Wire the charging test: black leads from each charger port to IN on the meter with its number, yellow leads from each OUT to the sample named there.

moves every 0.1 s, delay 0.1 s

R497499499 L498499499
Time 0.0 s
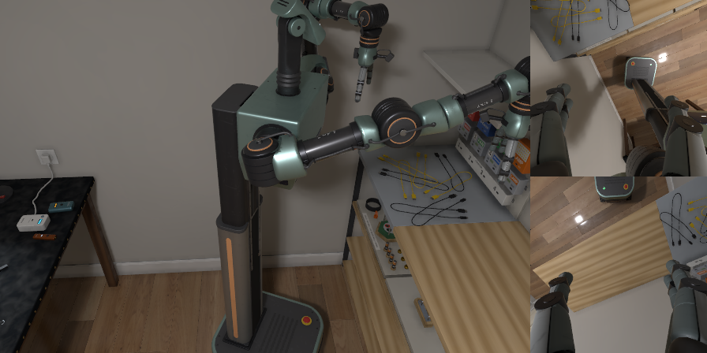C536 R650647467500600500535500594126t500425646i512574647m488574647e575616462 L581645572500600500465499406126t500575645i512426647m488426647e535598636

hold
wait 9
L499499499
L501500498499500500500
L503500496
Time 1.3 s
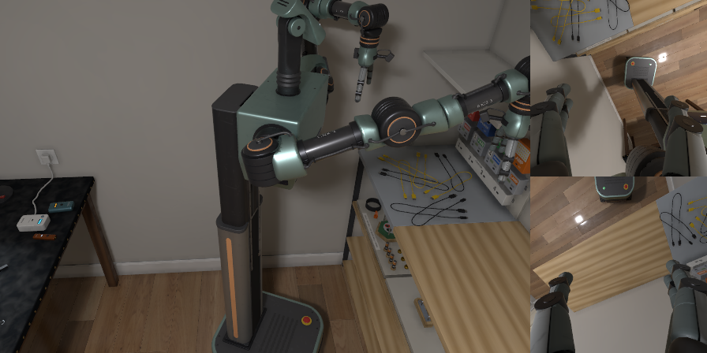C536 R650647467500600500535500594126t500425646i512574647m488574647e575615462 L581645572500600499465499406126t500575645i512426647m488426647e535599636

L505501495498499500500
L506501494497499500500
L508502492496499500500
L510503492496498500500
L512504490496498500500
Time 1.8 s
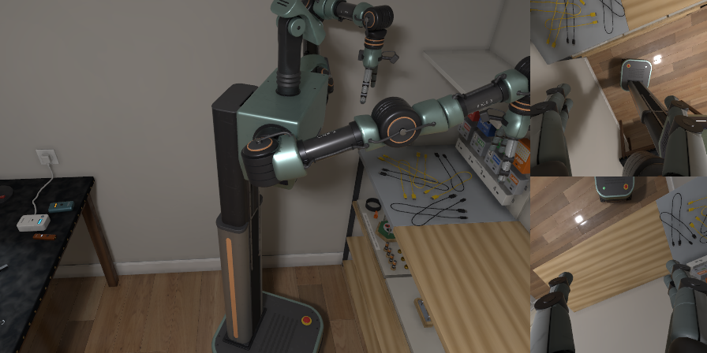C536 R650647467500600500535500594126t500425646i512574647m488574647e575615462 L586647569499600494467494406126t500575645i512426647m488426647e540599636

L513504489496498501500
L514505488495497501500
L516506487494497501500
L518507487493496500500
L521509487493496500500
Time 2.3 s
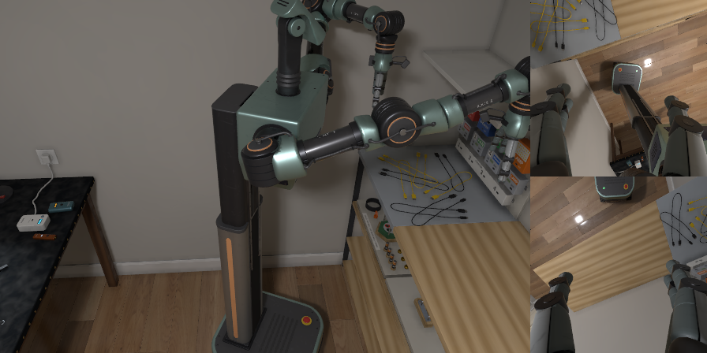C536 R650647467500600500535500594126t500425646i512574647m488574647e575615462 L594650563498599484472484405126t500575645i512426647m488426647e547597635

L522511486493495501500
L522513486493495501500
L523515485492494501500
L525516486492493501500
L527519487492492501500
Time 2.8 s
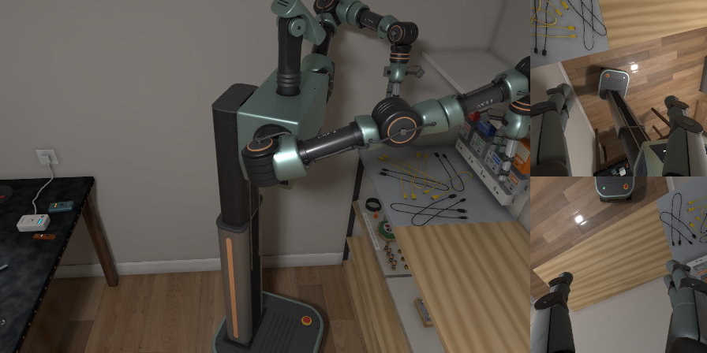C536 R650647467500600500535500594126t500425646i512574647m488574647e575615462 L608658555497596471482471406126t500575645i512426647m488426647e558599634

L527522488492492501500
L527524489492491502500
L528527491492490502500
L529530492493489501500
L528534494493489501500
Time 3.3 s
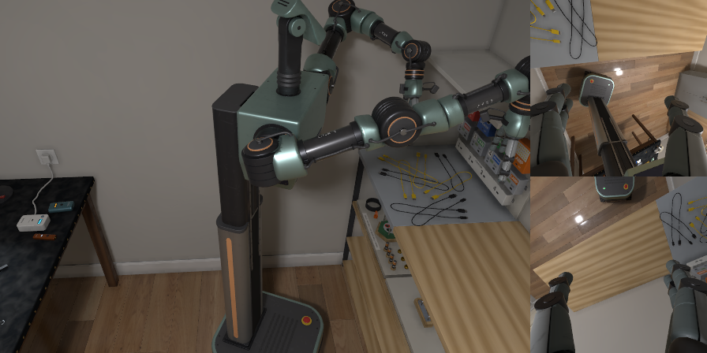C536 R650647467500600500535500594126t500425646i512574647m488574647e575615462 L623671550500590457499457410126t500575645i512426647m488426647e570604633

L527537497493488501500
R496500499 L526541501493487501500
L525544505494486501500
L522547508495486502500
L520550511495483502500
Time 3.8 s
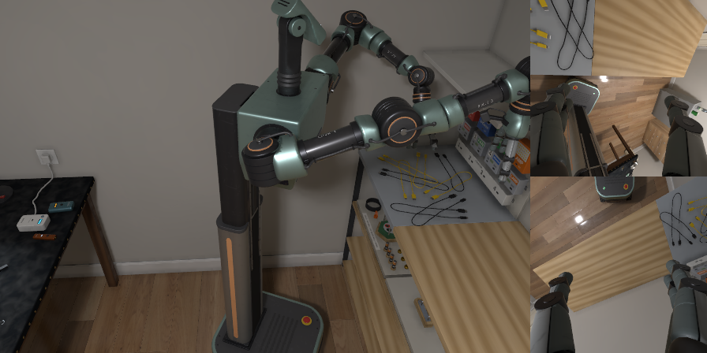C536 R650647468500600500535500594126t500425646i512574647m488574647e575615462 L637694551507585448521448417126t500575645i512426647m488426647e579616633

L518549511492475506500
L514539507487466512500
L510527504484462517500
L508520502482461519500
L508518504482461519500
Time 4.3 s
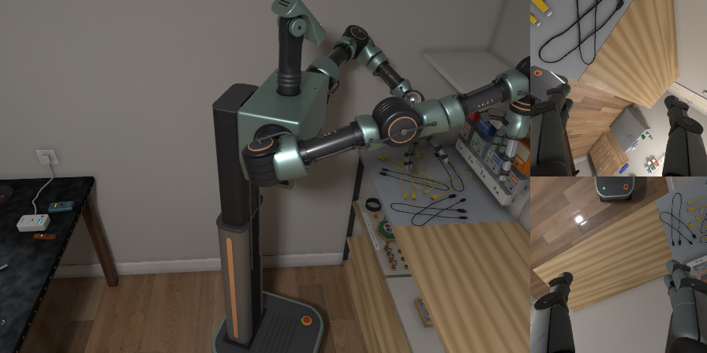C536 R650647468500600500535500594126t500425646i512574647m488574647e575615462 L646713555522575438571444458126t500575645i512426647m488426647e580630636

L507518506481461520500
L507518510481461521500e489526508
L507517512480461521500e488524507
L508513511476460521500
L511505508471457522500
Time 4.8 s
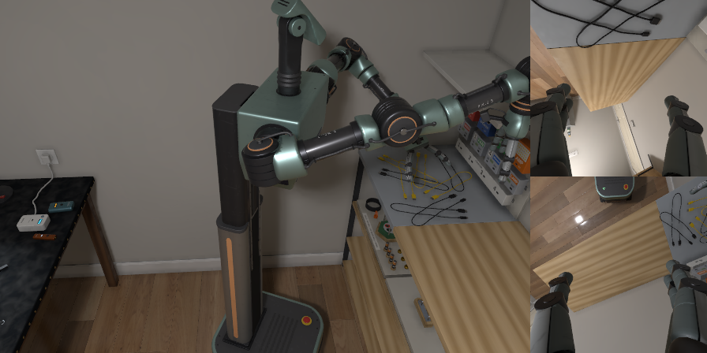C536 R650647467500600500535500594126t500425646i512574647m488574647e575615462 L652722559543562434590475535126t500575645i512426647m488426647e574643640

L516495508467454522500
L519490511464451522500
L518493517463450523500
L514499526464449523500e495506502
L509506534465449523500e497504501
